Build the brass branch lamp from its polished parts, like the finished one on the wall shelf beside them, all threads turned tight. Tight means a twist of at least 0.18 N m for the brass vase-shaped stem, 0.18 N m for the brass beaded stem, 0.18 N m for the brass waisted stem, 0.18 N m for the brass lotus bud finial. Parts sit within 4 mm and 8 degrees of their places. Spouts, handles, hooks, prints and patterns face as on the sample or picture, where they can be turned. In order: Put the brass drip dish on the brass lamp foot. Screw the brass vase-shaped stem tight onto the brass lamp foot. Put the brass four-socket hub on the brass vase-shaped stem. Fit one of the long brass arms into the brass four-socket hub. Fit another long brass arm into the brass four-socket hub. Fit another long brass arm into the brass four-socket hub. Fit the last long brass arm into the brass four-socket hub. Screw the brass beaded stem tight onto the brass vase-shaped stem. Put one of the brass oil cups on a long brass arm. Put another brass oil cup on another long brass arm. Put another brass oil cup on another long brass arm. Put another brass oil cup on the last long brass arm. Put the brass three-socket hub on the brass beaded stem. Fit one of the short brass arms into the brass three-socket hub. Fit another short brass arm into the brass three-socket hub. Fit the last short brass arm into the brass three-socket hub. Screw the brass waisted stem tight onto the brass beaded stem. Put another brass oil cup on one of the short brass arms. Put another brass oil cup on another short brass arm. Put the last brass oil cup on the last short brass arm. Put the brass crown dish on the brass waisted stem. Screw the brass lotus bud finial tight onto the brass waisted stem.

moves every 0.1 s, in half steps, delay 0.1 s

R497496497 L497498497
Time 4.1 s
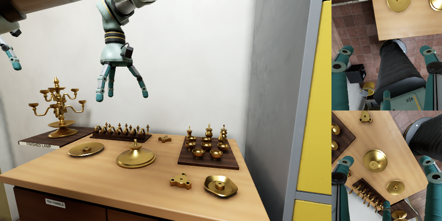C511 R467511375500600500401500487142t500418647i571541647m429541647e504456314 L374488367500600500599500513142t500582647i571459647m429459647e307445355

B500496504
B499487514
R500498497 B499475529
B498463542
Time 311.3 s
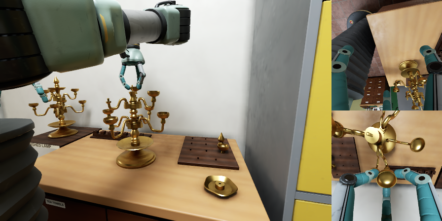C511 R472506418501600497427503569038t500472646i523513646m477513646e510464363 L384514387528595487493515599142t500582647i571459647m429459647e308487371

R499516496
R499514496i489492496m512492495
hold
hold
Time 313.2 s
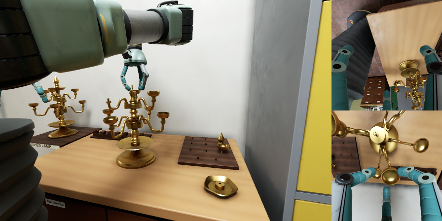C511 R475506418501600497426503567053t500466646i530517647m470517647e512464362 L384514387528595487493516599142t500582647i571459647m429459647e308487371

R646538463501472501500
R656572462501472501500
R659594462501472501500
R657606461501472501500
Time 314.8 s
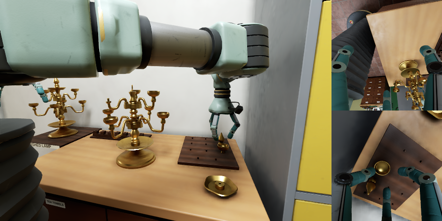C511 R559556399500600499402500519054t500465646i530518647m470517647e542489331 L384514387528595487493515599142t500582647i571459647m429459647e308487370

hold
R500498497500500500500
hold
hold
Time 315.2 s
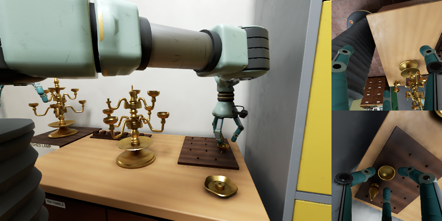C511 R561558398500600500402500518054t500465646i530518647m470517647e542490330 L384514387528595487493515599142t500582647i571459647m429459647e308487370

R497496497
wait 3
R494494497
hold
hold
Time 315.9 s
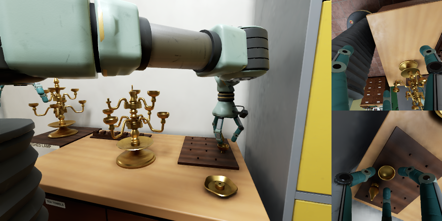C511 R561558398500600500402500518054t500465646i530518647m470517647e542490330 L384514387528595487493515599142t500582647i571459647m429459647e308487371

R497496497
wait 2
R499502499
R499510499
R499524499
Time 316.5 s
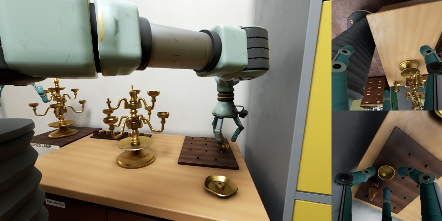C511 R561558398500600500402500518054t500465646i530518647m470517647e542490330 L384514387528595487493515599142t500582647i571459647m429459647e308487371

R499534499e492510518
R499536499501500499500
R497532497t500504500i497498500m504498500
R497522497i496498500
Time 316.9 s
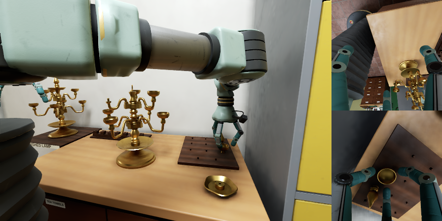C511 R561563399500600500402500518054t500465646i530518647m470517647e541491331 L384513387528595487493515599142t500582647i571459647m429459647e308487371

Rt500504500i496498500m504498500
Rt500504500i496498500m504498500
Rt500504500i496497500m504498500
Rt500501500i499499500m501499500
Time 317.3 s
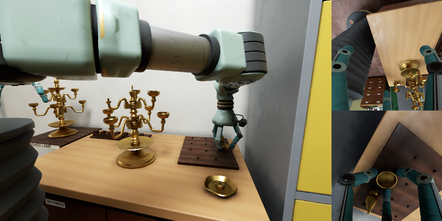C511 R561566399500600500402500518043t500470646i526515647m474515647e541492331 L384514387528595487493515599142t500582647i571459647m429459647e308487370

Rt500506498i492495497m508495497
Rt500512496i484491493m516491493
Rt500516494i480489490m520488490
R497492497i481490491m519489491
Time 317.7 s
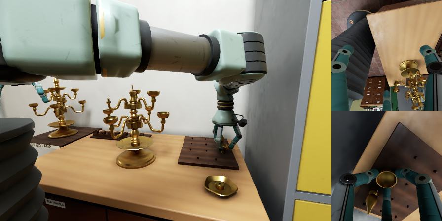C511 R561566399500600500402500518038t500473646i523513646m477513646e541492331 L384514387528595487493516599142t500582647i571459647m429459647e308487370

R496486498t500514495i483490492m517490492
R493470498t500513495i484490493m517491493
R486450497t500512495i485490493m516492493
R469422493i485491493m515492493
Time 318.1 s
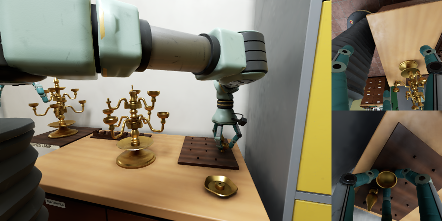C511 R561564399500600500402500518037t500473646i523513646m477513646e541491331 L384514387528595487493515599142t500582647i571459647m429459647e308487370

R447398489t500511496i486491494
R421380486500502500500m514492494
R399370482
R383366480
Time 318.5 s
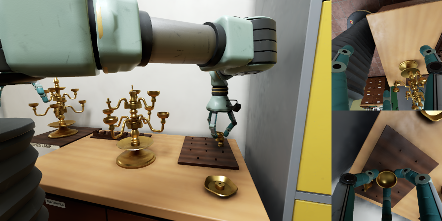C511 R553550398500600501402500518037t500473646i523513646m477513646e543487328 L384514387528595487493516599142t500582647i571459647m429459647e308487370

R376364478500502500500
R373364478
R373364478500502500500
R372364479499502499500
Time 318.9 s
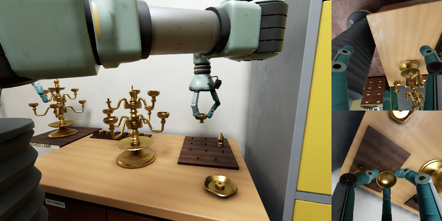C511 R535530395501600501402500519037t500473646i523513646m477513646e544481324 L384514387528595487493516599142t500582647i571459647m429459647e308487370

R372364479
R369366479499502499500
R368370478500502500500
R364384476e460430548
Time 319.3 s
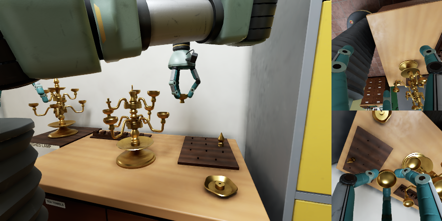C511 R517511392502600501402501520037t500473646i523513646m477513646e541473328 L384514387528595487493516599142t500582647i571459647m429459647e308487371

R357404474500502500500
R344432473500504500500
R333458472501504499500
R324480472
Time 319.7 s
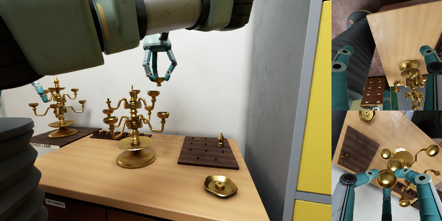C511 R495497389502600501402502522037t500473646i523513646m477513646e535463335 L384513387528595487493515599142t500582647i571459647m429459647e308487371

R321494472
R329504471500502500500
R341514472
R372522476
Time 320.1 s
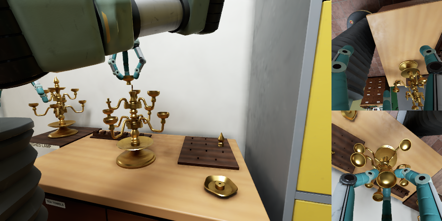C511 R469496386503600502403503523037t500473646i523513646m477513646e526461348 L384514387528595487493516599142t500582647i571459647m429459647e308487371

R407528482500502500500
R445524488
R473518492
hold
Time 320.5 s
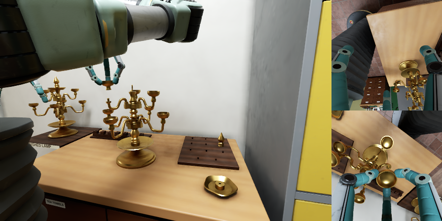C511 R455500383503600502403503524037t500473646i523513646m477513646e516463358 L384514387528595487493516599142t500582647i571459647m429459647e308487371

R497504497
hold
hold
hold
